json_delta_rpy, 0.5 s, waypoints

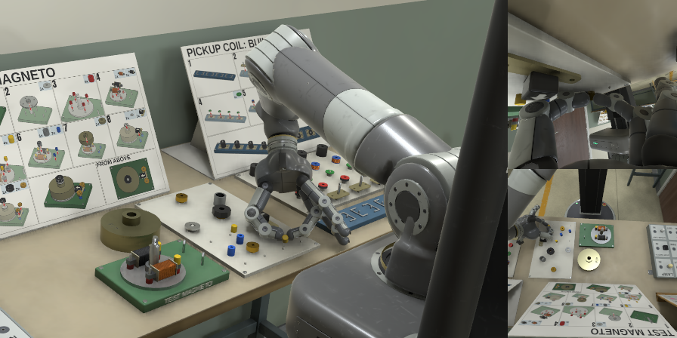R 500 -241 11, -57 42 -70, -71 -68 17, 5, tips 0 -17 157, 30 111 168, 0 11 160, -30 111 168. Camera -412 871 778, 62 -68 -40, -70 -71 11

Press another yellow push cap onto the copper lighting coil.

{"arm": {"position": {"x": 2.1, "y": -2.5, "z": -3.1}, "rotation": {"roll": 0.0, "pitch": -0.1, "yaw": 0.0}, "grip": 0.01, "thumb": {"thumb_x": 0.0, "thumb_y": 1.2, "thumb_z": 0.0}, "index": {"index_x": 0.0, "index_y": 0.5, "index_z": -0.7}, "middle": {"middle_x": 0.0, "middle_y": -2.2, "middle_z": -0.8}, "ring": {"ring_x": 0.0, "ring_y": -0.3, "ring_z": 0.2}}}
